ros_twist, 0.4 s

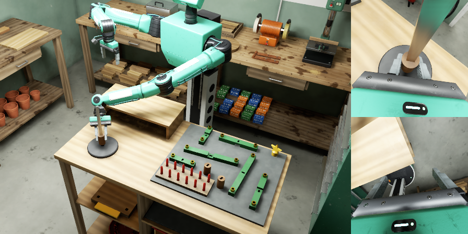R 461 -281 316, 0 0 -100, 0 -100 0, 110. L 804 -7 74, 51 57 -64, 74 -67 0, 35. Base. Camera 1618 1147 1319, -61 -49 -62, -64 77 2

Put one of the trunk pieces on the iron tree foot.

right_twist: {linear: {x: 0.000, y: 0.000, z: 0.000}, angular: {x: 0.00, y: 0.00, z: 0.00}}
right_gripper: {position: 0.110}
left_twist: {linear: {x: 0.000, y: 0.000, z: -0.045}, angular: {x: -0.01, y: -0.01, z: 0.00}}
left_gripper: {position: 0.025}
cmd_vel: {linear: {x: 0.000, y: 0.000}, angular: {z: 0.000}}
